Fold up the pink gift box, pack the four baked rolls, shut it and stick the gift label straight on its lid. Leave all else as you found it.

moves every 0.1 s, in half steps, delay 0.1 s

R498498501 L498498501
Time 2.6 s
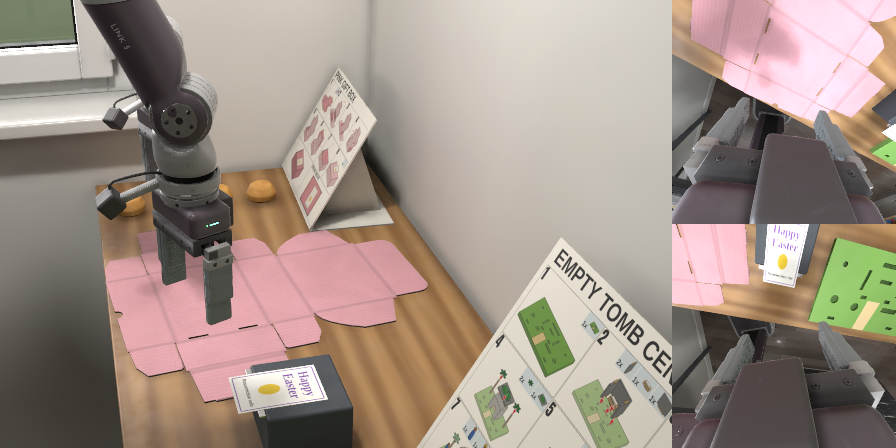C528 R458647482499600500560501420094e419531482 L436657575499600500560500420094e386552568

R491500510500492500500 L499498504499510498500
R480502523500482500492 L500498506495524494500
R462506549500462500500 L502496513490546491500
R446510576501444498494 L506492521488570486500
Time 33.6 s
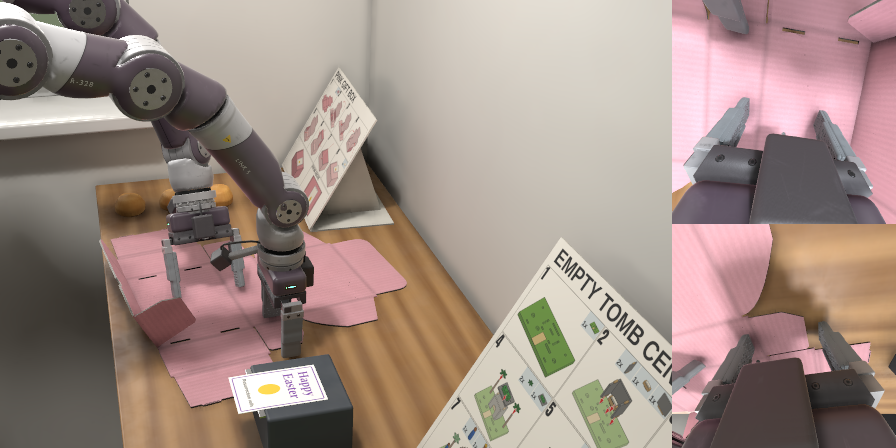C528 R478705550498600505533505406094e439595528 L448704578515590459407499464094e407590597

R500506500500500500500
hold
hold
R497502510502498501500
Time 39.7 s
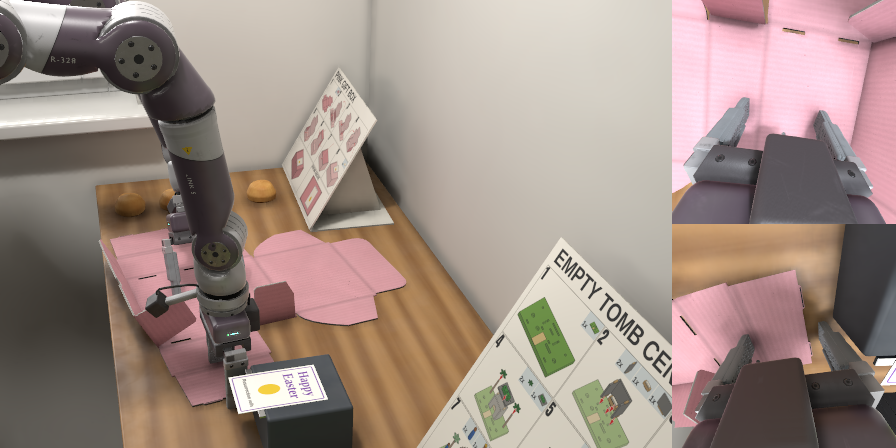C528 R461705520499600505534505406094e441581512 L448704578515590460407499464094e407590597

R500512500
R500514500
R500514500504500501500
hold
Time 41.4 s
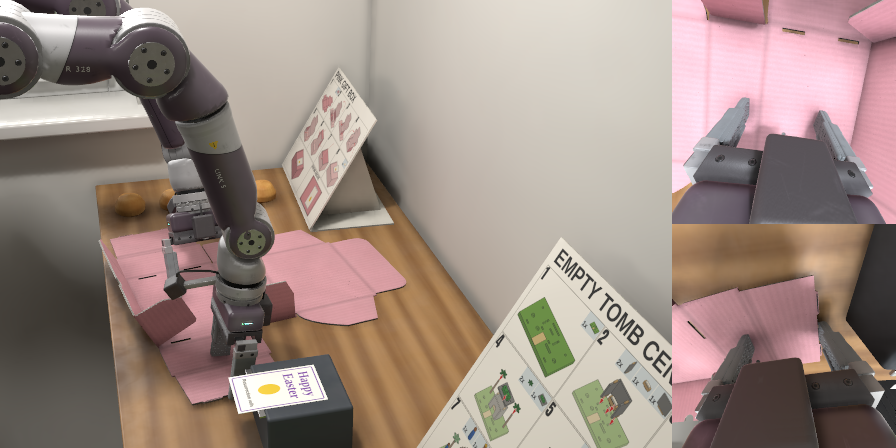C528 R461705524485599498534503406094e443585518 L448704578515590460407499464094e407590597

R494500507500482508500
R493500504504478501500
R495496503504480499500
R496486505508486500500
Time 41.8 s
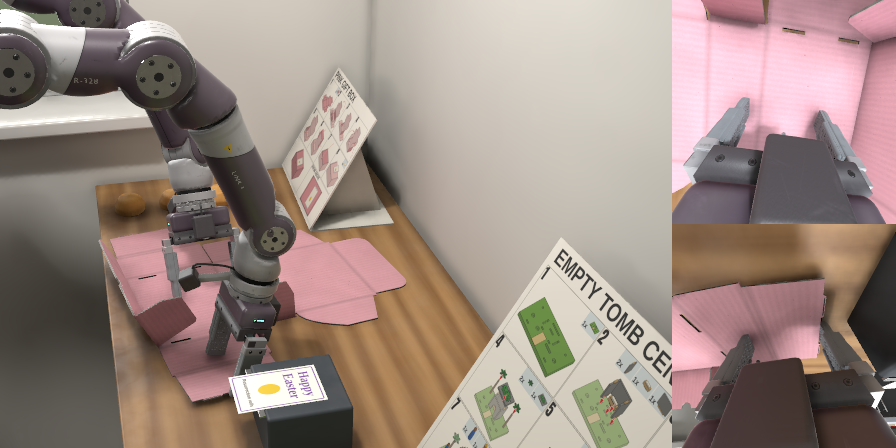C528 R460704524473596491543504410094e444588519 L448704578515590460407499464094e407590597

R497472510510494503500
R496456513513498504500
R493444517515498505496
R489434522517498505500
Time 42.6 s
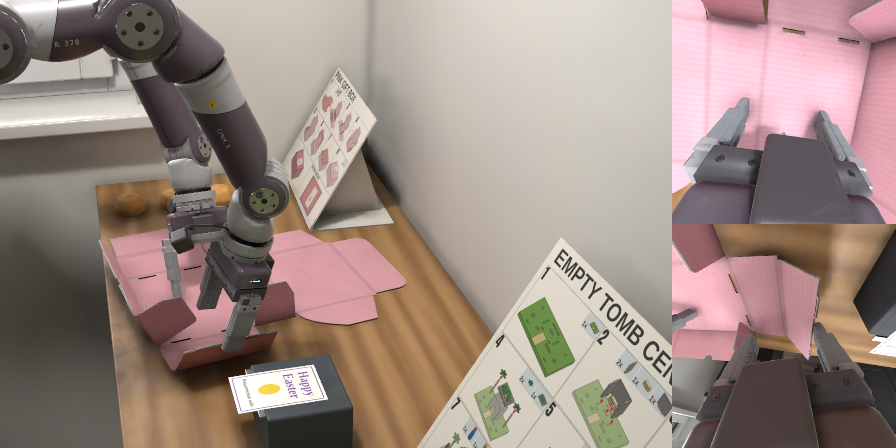C528 R457686529470595506548520415080e440571516 L448704578515590460407499464094e407590597

R482454539506502493486
R478464546493502488500
R475474555484502485491
R471486560482502482500
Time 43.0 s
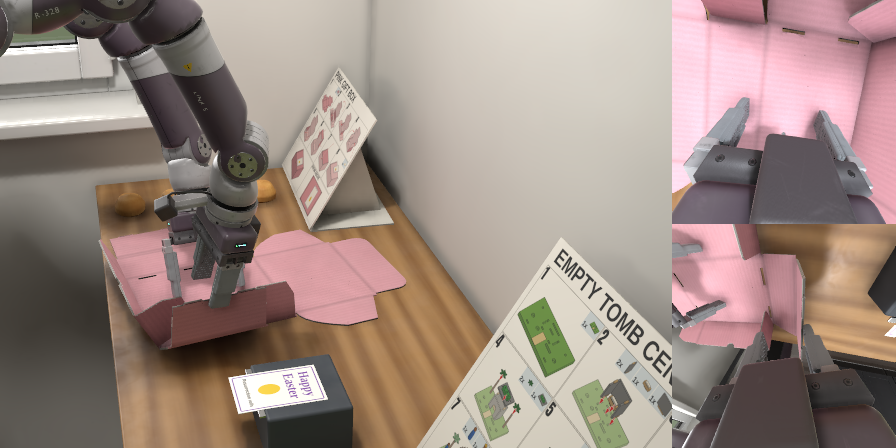C528 R453676536476597510548520415053e434561519 L448704578515590460407499464094e407590597

R470496564484502483500
R471504560
R476502551497500497500
R490490526499504498500
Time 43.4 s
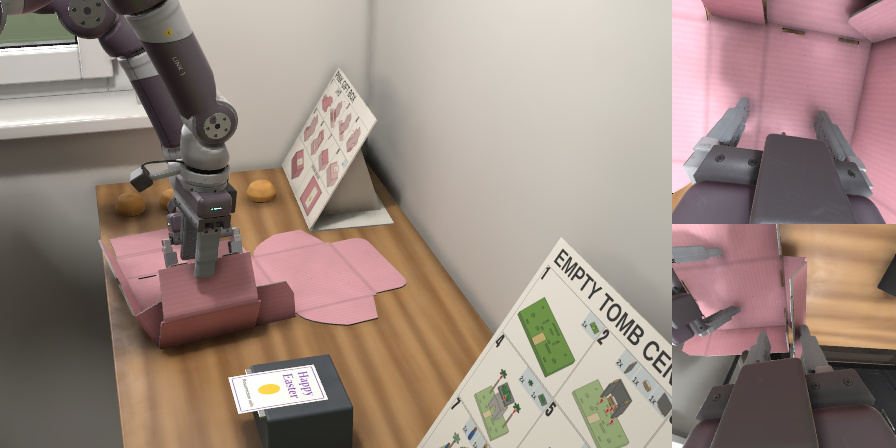C528 R447675549488599499549505413044e425557531 L448704578515590460407499464094e407590597

R499476502499506498506
R505462489499506496500
R508456486501500496507 L497510495
R507460492509480497500 L497490495
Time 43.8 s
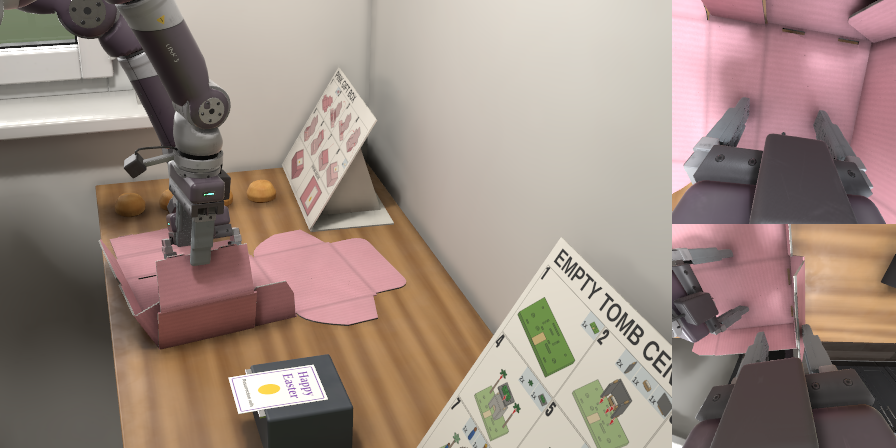C528 R446670552490599497546502411050e422554532 L448704578515590460407499464094e407590597

R505470497518456497511 L495464496500500500497
R502476501528428496500 L489428507506500502500
R499478502537406494509 L477410522513500504491
R498484508538402491500 L461416547526498510500
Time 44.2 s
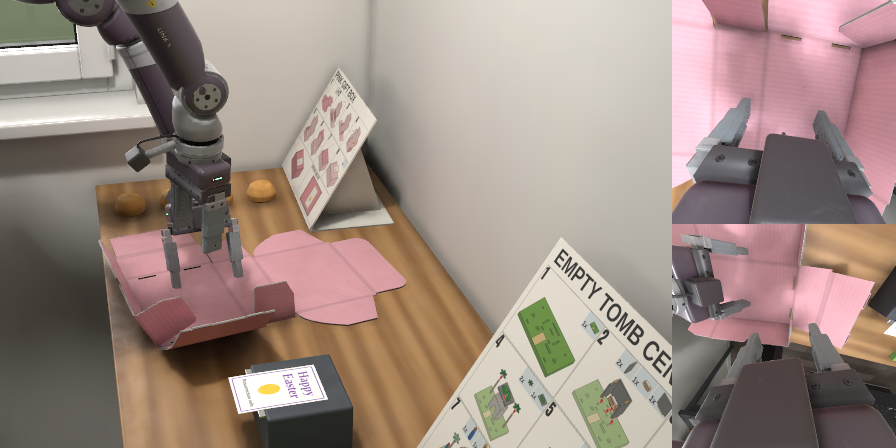C528 R448664551492600504563509423068e420548526 L448699578515591460407499463091e406583596

R496492513538410486506 L446432567537494517490
R493500523531426486500 L440444580542494519500
R489504530525440487504 L433450578542494519492
R482512540518452489500 L415466554533496514500
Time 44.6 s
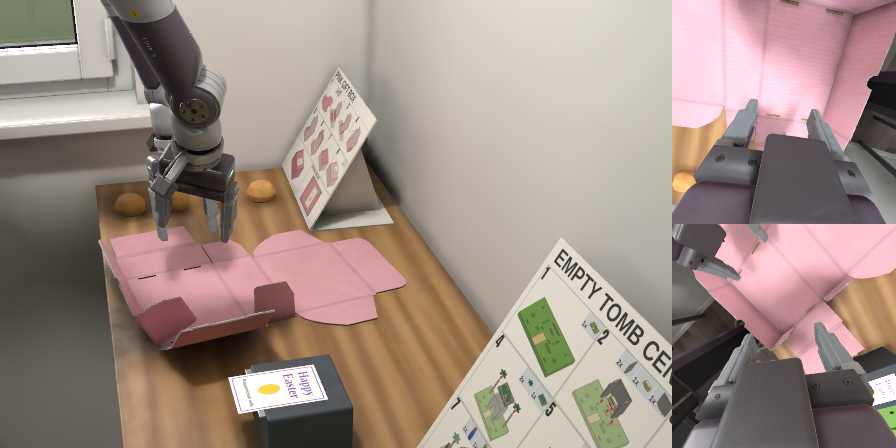C528 R448662554489596527598515487083e420548521 L438682591507598483408500461072e401563596

R475518549516458490504 L396482525522498509493
R470522558516460490500 L384498503511498505500
R470526560516462488503 L384506490505500504493
R471538554514466489500 L384510484501500502500
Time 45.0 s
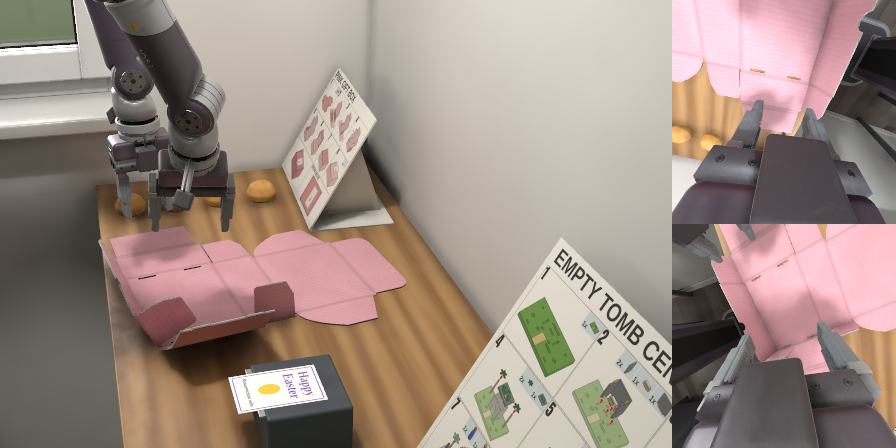C528 R443665564486593534598507521091e420553525 L418677598501600500409501459057e395554595

R476552545513470491500e511548534 L388512483499500502494
R485566529508480494500 L398522486
R496576513 L414536489
R499582504502498499500 L444558492
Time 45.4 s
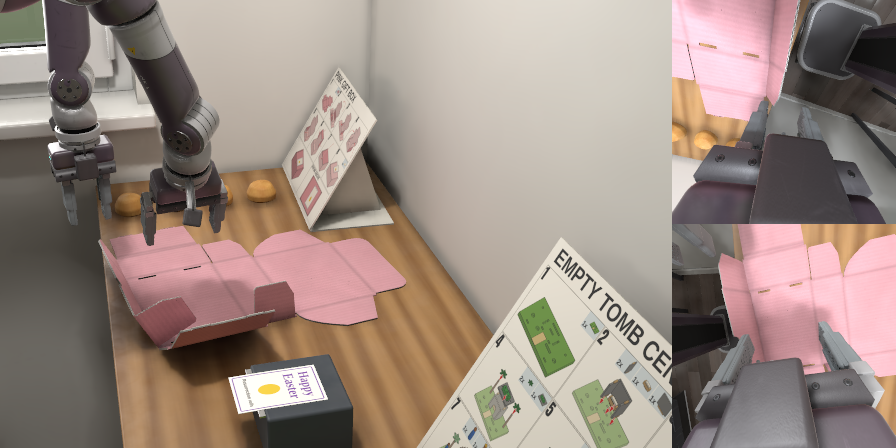C528 R439676573484591538591499541094e421562531 L396680595501600500409501459044e391553595

R500582500 L476574495
R501582498 L494566498
R501578498 L498542499
R499564498 L498518499
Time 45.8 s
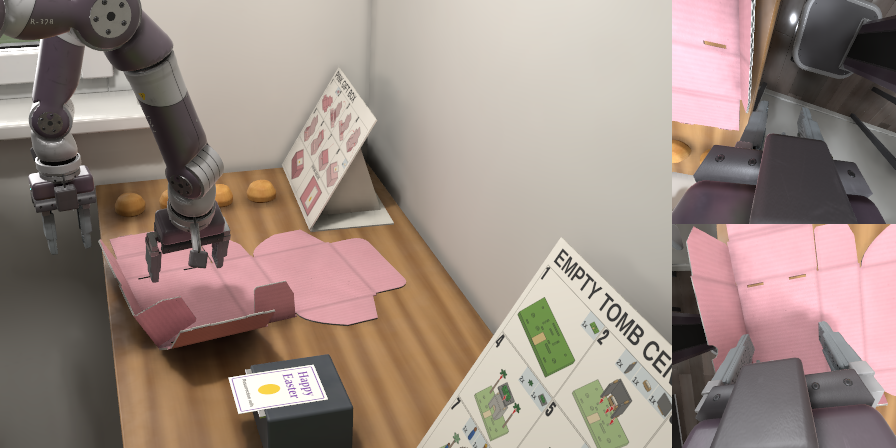C528 R439693574483591539591499542094e425577534 L389694594500600500409500459044e397567596

R498544499 Le527512502
R496528499 Le525506501
R499520498 L499500498
R501516498
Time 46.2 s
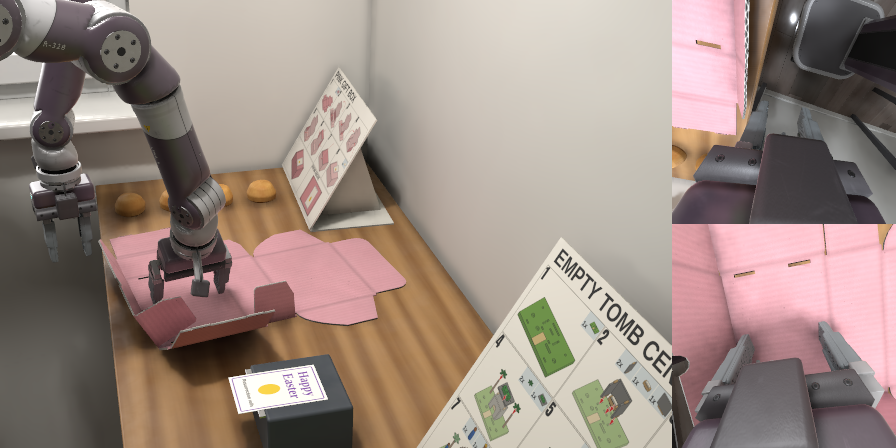C528 R439703574483591539591499542094e427587535 L388696594500600500409500459044e400570596

R501518498 L498500499
hold
hold
Le509500498
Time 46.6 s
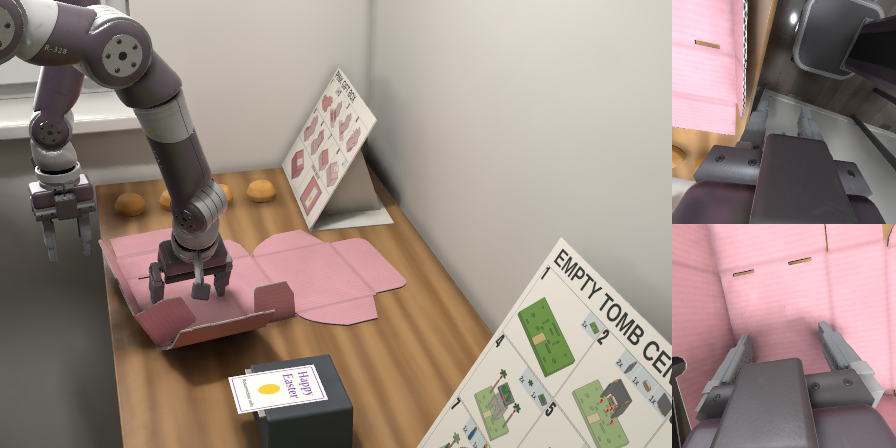C528 R439704574482590539591500542094e428588535 L388696594500600500409500459044e400570597

hold
hold
R500518500 L503512505500500500504
R500520500 L507524512500502500510
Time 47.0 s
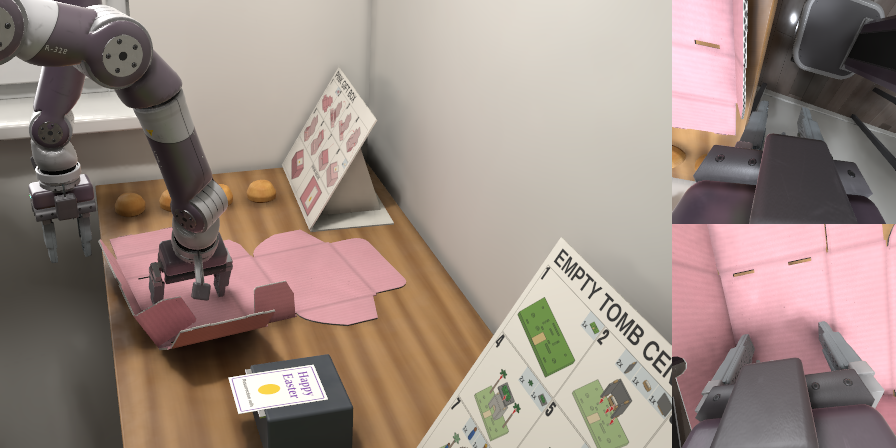C528 R439704574482590539591500542094e428588535 L388696594500600500409500459044e401570597

L511524514
L515516513500500500506
L519508512
L524502511502500501506
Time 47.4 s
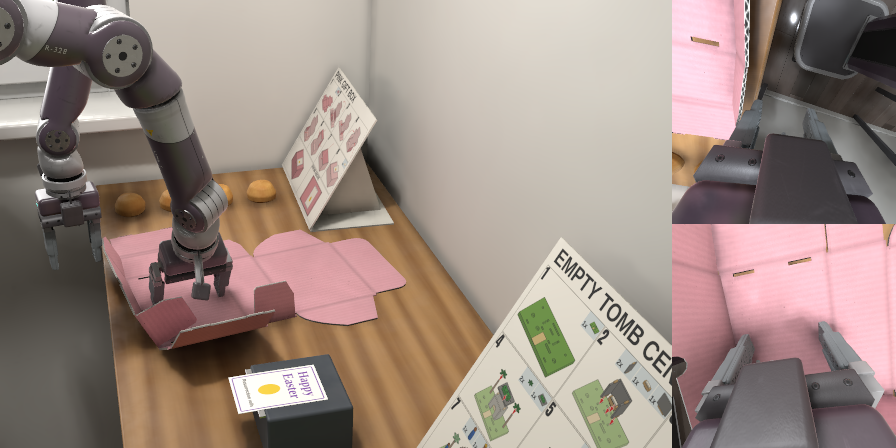C528 R439704574482590539591500542094e428588535 L390701596500600500409500459060e402575600

L526498510
L527498508500500500506
L529500507
L530500503500500500506
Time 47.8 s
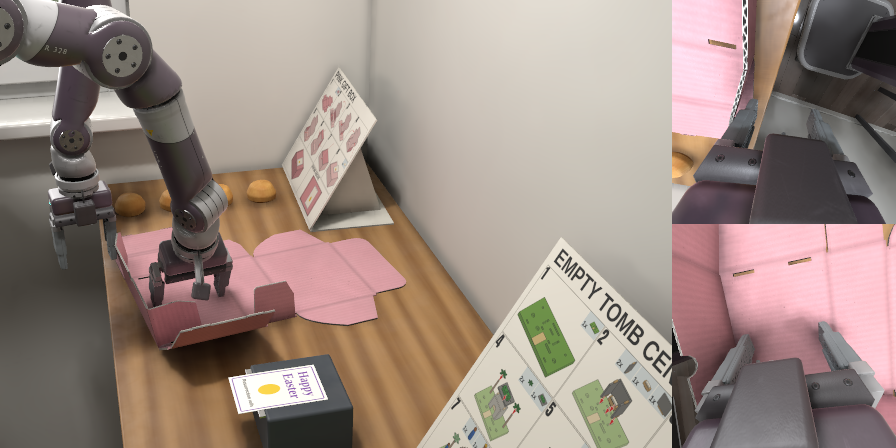C528 R439704574482590539591500542094e428588535 L395701599500600500409500459071e403574601

L534498498
L536498490
L537498482
L537498475
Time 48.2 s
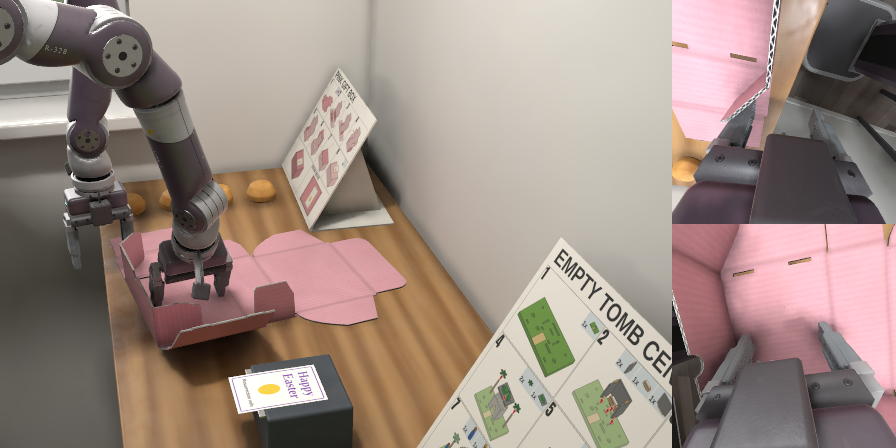C528 R439704574482590539591500542094e428588535 L401701598500600500409500459077e404574599

L531500467
L525500464
L523500459
L521498458500500500494
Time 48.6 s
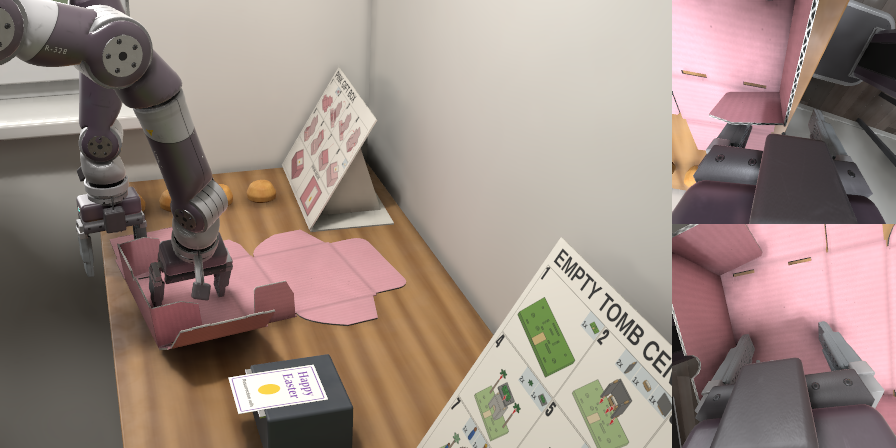C528 R439704574482590539591500542094e428588535 L408701592500600500409500459077e406574592

L518496461
L514496467500500500466
L515496477
L516498490498502499472
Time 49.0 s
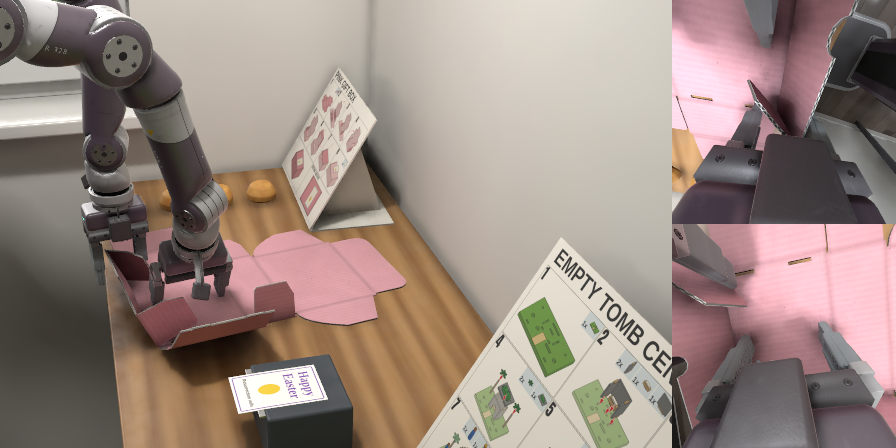C528 R439704574482590539591500542094e428588535 L411701584500600501409500459043e407574584

L517498499
L511498503499500502482
R500520500 L510498503
hold
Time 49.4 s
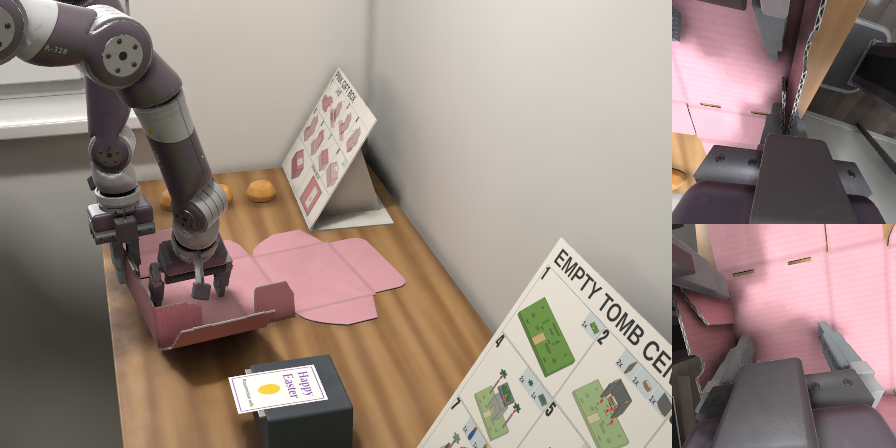C528 R439704574482590539591500542094e428588535 L414701583501600500409501459011e407574583

L502498501500502500500
hold
hold
L502498501500502500513
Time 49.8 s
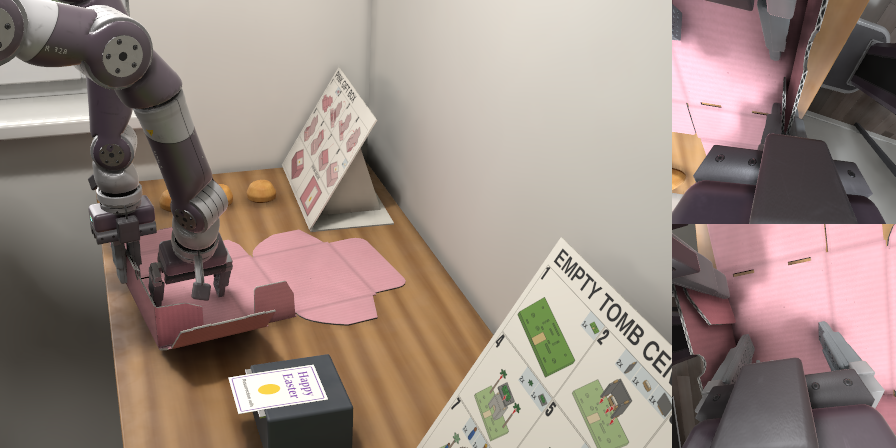C528 R439704574482590539591500542094e428588535 L414701583500600500409501458011e407574584

hold
hold
L502500501500502500497
hold
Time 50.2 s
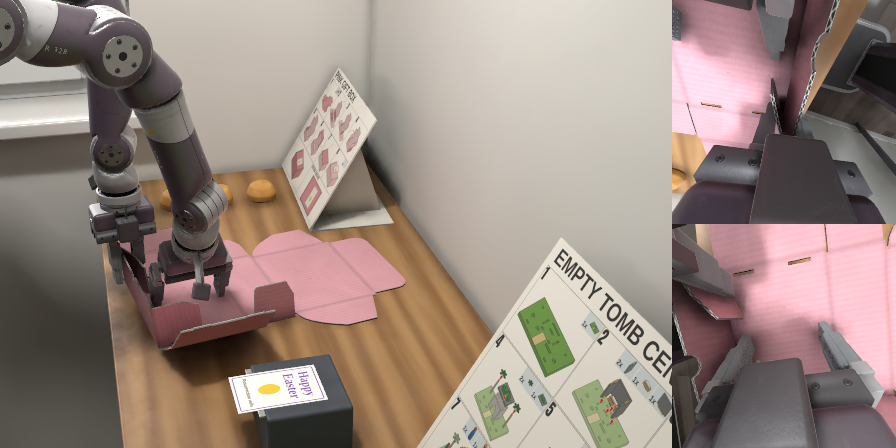C528 R439704574482590539591500542094e428588535 L414700583501600500409501459024e407574584

hold
L500496500499500502503
L500476500
L502454501500500500504
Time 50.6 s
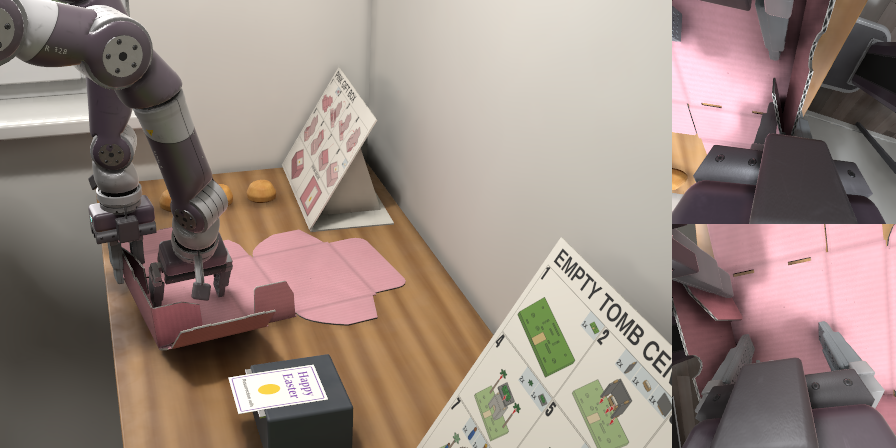C528 R439704574482590539591500542094e428588535 L414700583500600500409500459022e407574584

L502446501
L502450501
L502454501
L504454501
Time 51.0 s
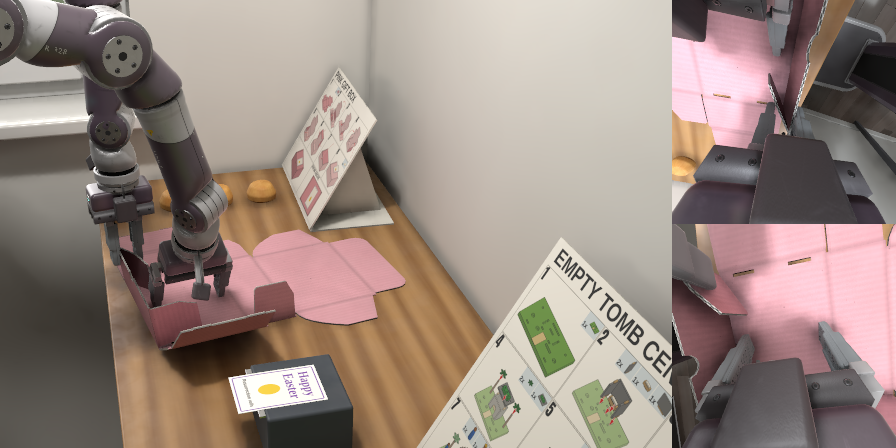C528 R439704574482590539591500542094e428588535 L414692584501600500409501459026e404564584

L504462507499494502492
L507474525499480502500
L513484539499470502500
L517488547500464500500
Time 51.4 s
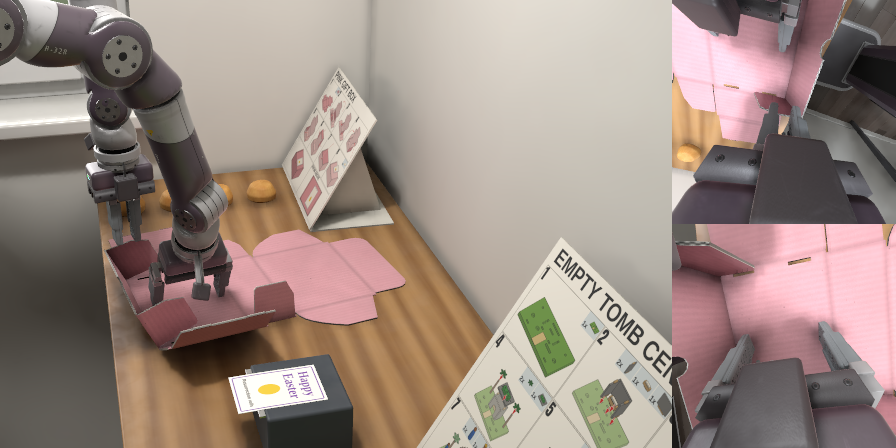C528 R439704574482590539591500542094e428588535 L415683586500600500411500454018e401557586

L518492558500456500491
L525494578502440501500
L534498589500426500505
L543504586500420500500
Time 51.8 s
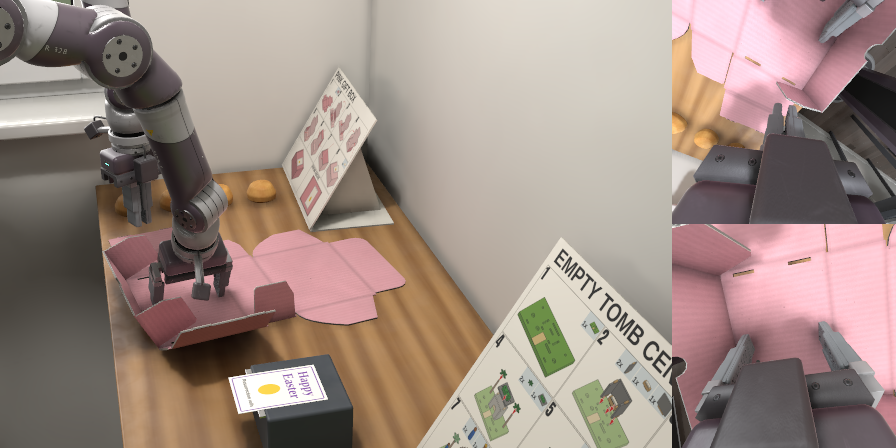C528 R439704574482590539591500542094e428588535 L419681598500600500431500427008e400557595

L554512570498416499528
L569520550498414499500
L577524529498416499527
L576526517496424499500
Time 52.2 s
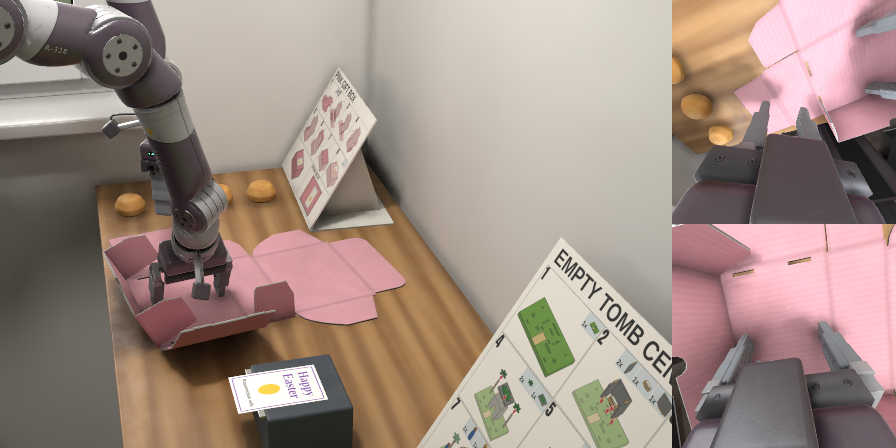C528 R439704574482590538591500542094e428588535 L430683612501600498484498401040e402562605

L574526510496430499526
L571526509496432499500
L557530505496444499500
L531542501499470498500
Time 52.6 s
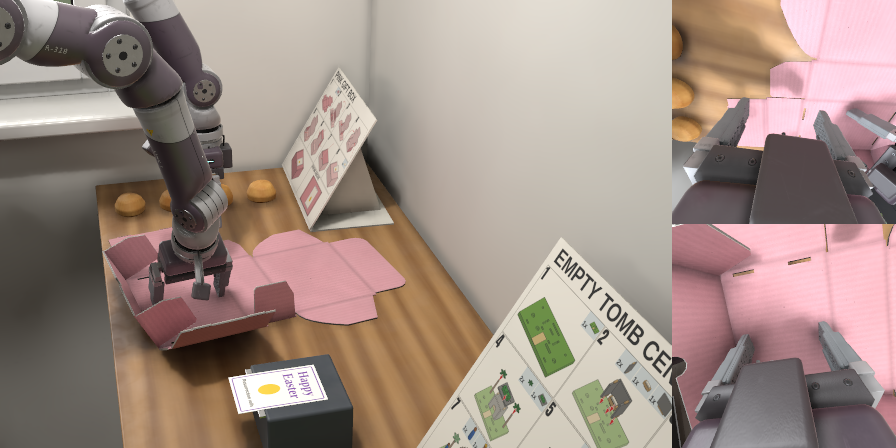C528 R439704574482590539591500542094e428588535 L445688615501600496536496407094e408573607

L511552499
L502556499
L501550498
L501538498
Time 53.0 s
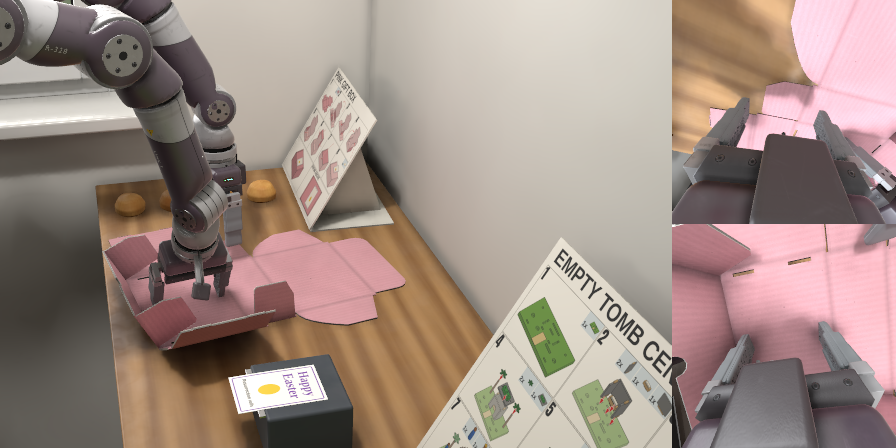C528 R439704574482590539591500542094e428588535 L449698616502600496548495412094e411584607

L501524498
L500514500500500500500
L500510500
L500508500
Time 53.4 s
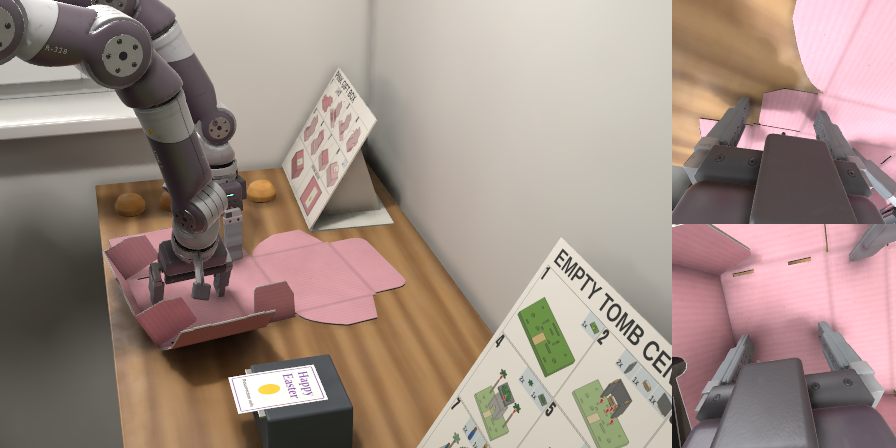C528 R439704574482590539591500542094e428588535 L449704616502600496548495412094e412589607

L500506500
hold
hold
L503500490
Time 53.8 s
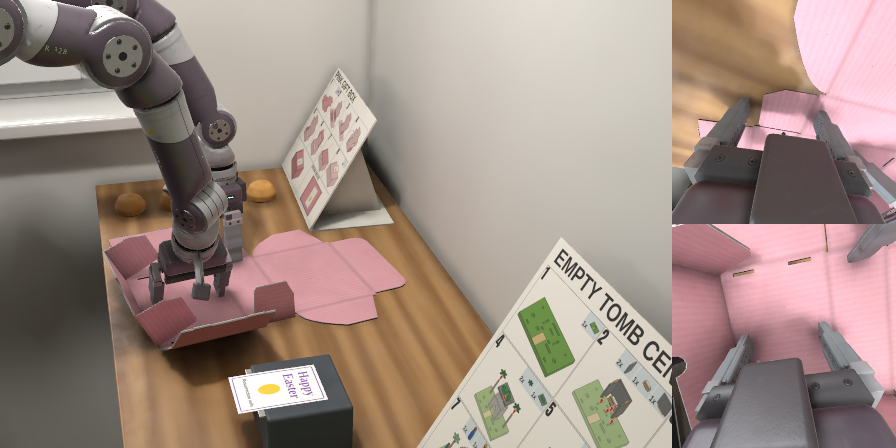C528 R439704574482590539591500542094e428588535 L449705616502600496548496412094e412590607

L504496480
L506496479
L507498483
L505500489
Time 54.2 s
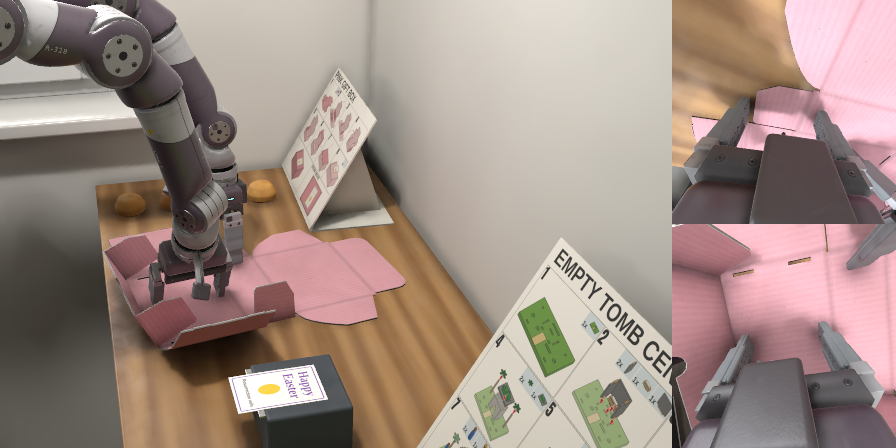C528 R439704574482590539591500542094e428588535 L450705613502600496548495412094e412589606

L504500493498500501500
L504498493493500510500
L504496493487502521500
L504494493484502525500
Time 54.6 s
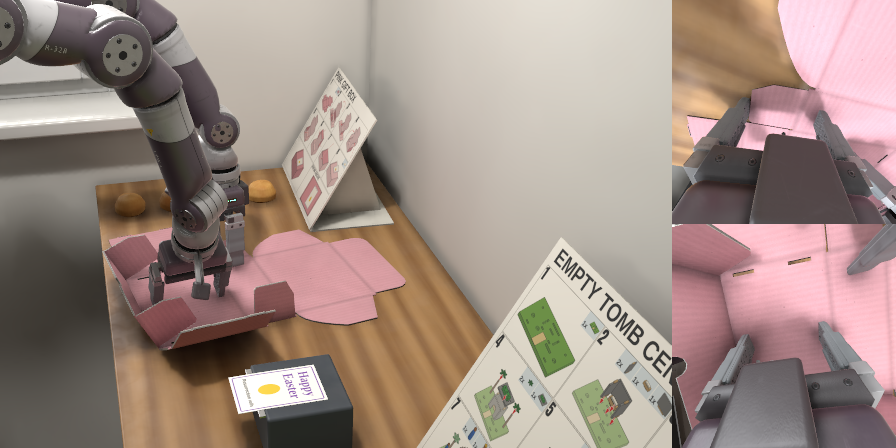C528 R439704574482591538591500542094e428588535 L450705612499600494548495412094e413590605

L502494492484502525500
L501496490489508516500
L497498489496516505500
L495498488498520499500
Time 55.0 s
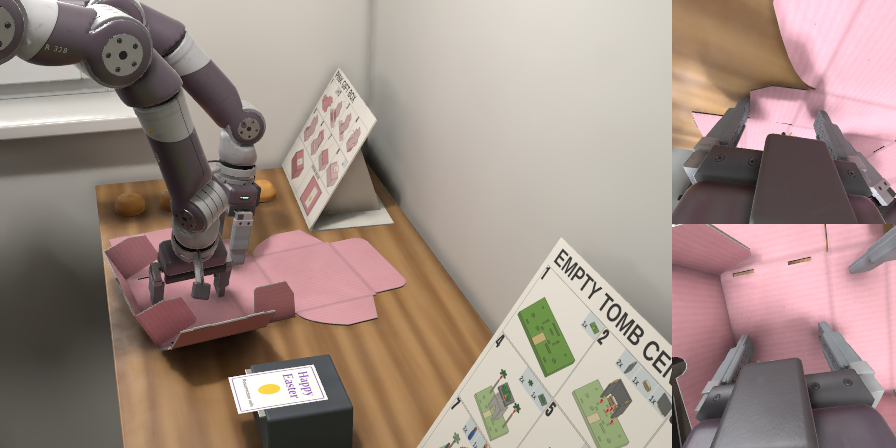C528 R439704574482591538591500542094e428588535 L450704612483598486547496412094e414598606

L497494491497520497500
L499484489492514493500
L502472488486506490500
L505464483485500487500
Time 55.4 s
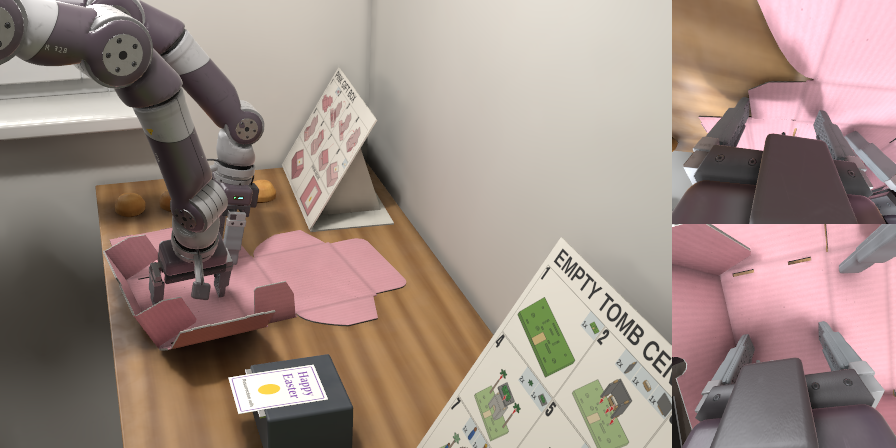C528 R439704573482591538591500541094e428588535 L449702611483598487534494406094e414596606

L507460477488498486490
L511462472493498488500
L510468466501500490479
L513480464509500492500
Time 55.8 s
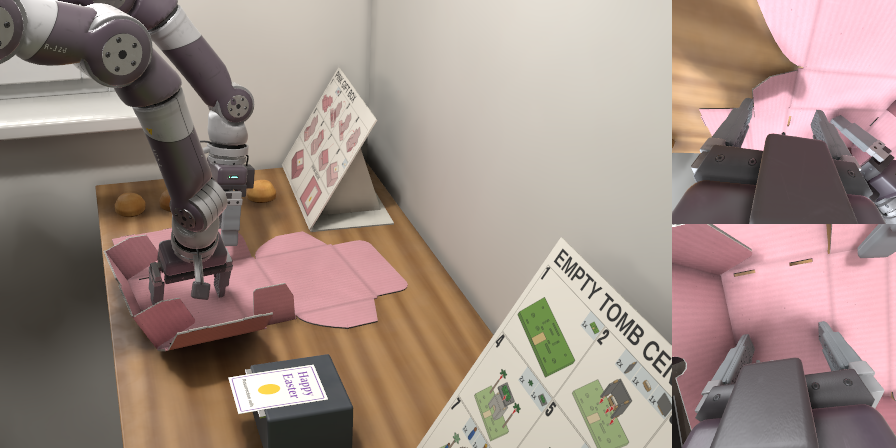C528 R439704573482591538591500542094e428588535 L451694609492598482533485407086e412585607

R502500499500500500500 L503504511499500502500
hold
hold
hold
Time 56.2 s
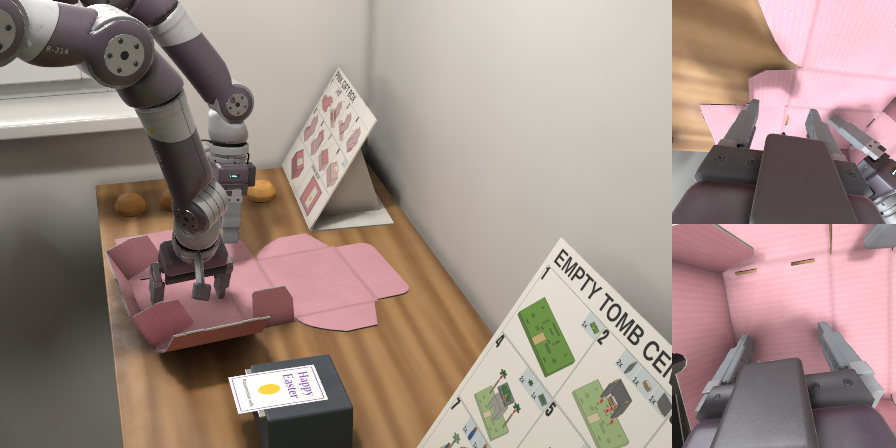C528 R440704572482591538591501542094e428587535 L452694609493598483533487407068e412584606

hold
R497500497
L498500499
R500504500 L496504507499498496500
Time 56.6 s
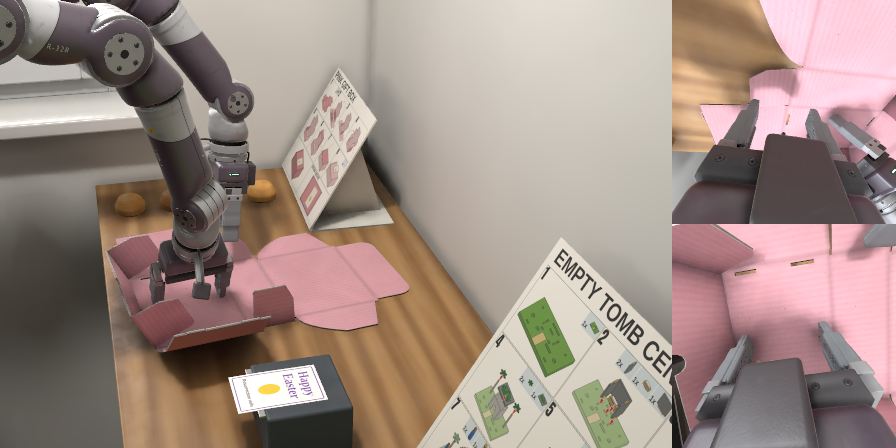C528 R440704573482591538591501541094e427587535 L451693609493598483533486407068e412584606

R500506500 L493510515499496489500
R500510500 L491520524499492481500
R498512499 L490530526500492479500
L495540517500494487500
